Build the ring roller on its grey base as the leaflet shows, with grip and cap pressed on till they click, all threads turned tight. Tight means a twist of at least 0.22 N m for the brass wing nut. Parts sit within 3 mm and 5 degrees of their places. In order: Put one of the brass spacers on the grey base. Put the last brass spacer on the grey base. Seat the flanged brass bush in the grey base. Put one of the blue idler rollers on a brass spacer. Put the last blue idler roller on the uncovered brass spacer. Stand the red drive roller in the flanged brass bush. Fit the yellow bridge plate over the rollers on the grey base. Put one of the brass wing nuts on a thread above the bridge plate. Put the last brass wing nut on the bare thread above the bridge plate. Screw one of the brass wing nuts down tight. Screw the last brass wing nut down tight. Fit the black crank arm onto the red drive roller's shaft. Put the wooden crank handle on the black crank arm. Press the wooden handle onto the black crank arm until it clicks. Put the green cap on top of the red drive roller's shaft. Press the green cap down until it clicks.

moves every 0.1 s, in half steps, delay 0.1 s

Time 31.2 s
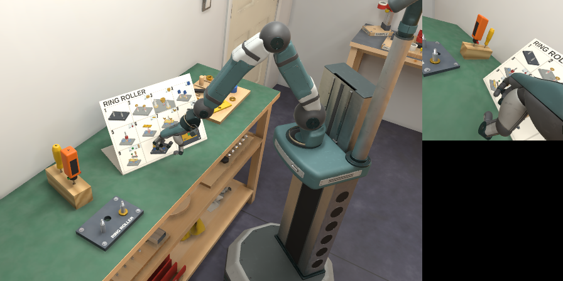C538 R477753556495598481403500525024t517519606i517574608m506543574e561632562

R574474615503524497500
R576476614503526497500
R578478614504526499500
R581480615506528498500
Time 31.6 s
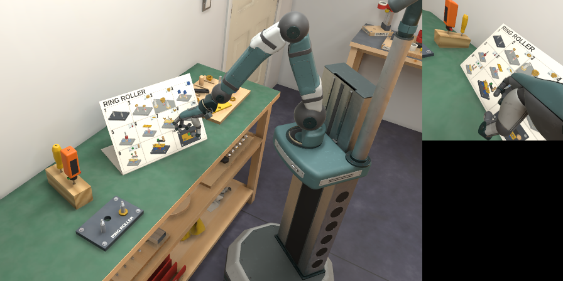C538 R493747579493598484410500543024t517519606i517574608m506543574e576626568

R581484615505530496500
R579490617503532495500
R576496621503532497500
R571504624505532496500
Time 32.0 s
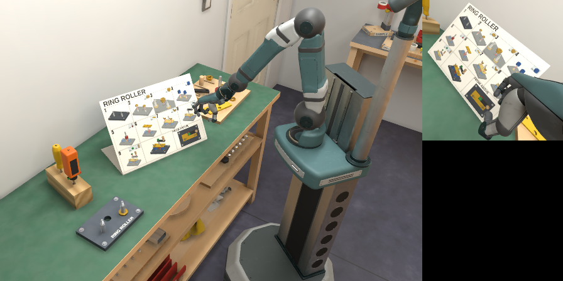C538 R509744602491599488421500562024t517519606i517574608m506543574e587623570

R562510629505532496500
R553520632503530497500
R548528636503528497500
R543534635503526497500
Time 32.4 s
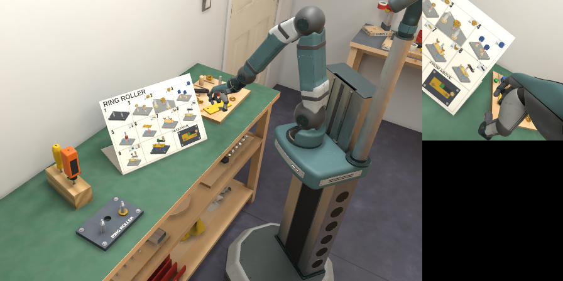C538 R522746628490599492438500578024t517519606i517574608m506543574e587624577

R544538633503524497500
R544544631503522497500
R543546629503520497500
R543550627503520497500
